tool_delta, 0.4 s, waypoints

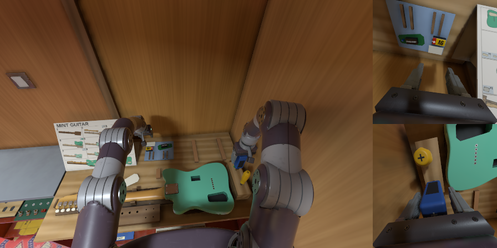R 278 707 464, 0 100 2, -99 0 -10, 66. L -247 739 660, -2 91 42, -100 1 -7, 56. Base. Camera 885, 0 70 72, 100 0 0

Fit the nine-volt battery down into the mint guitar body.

R500500496500501500500 L500500500 B500500500
